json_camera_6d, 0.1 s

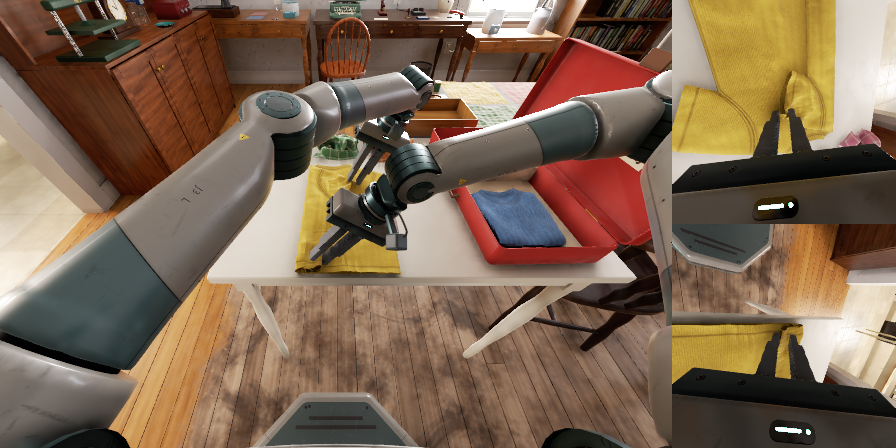R -32 68 537, -57 55 61, -82 -38 -43, 18. L 54 -130 712, -42 61 68, -91 -27 -32, 17. Base. Head 0 48. Camera 476, 0 -67 -75
{"right": {"position": [-0.032, 0.068, 0.537], "rotation": [0.003, 0.744, -0.668, -0.822, -0.379, -0.426], "gripper": 0.018}, "left": {"position": [0.054, -0.130, 0.712], "rotation": [0.006, 0.747, -0.665, -0.909, -0.274, -0.315], "gripper": 0.017}, "base": [0.000, 0.000, 0.000], "head": [-0.001, 0.838]}

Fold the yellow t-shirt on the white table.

{"right": {"position": [-0.019, 0.063, 0.532], "rotation": [0.003, 0.746, -0.666, -0.857, -0.341, -0.386], "gripper": 0.026}, "left": {"position": [0.065, -0.134, 0.708], "rotation": [-0.003, 0.746, -0.666, -0.934, -0.240, -0.265], "gripper": 0.024}, "base": [0.000, 0.000, 0.000], "head": [-0.001, 0.838]}
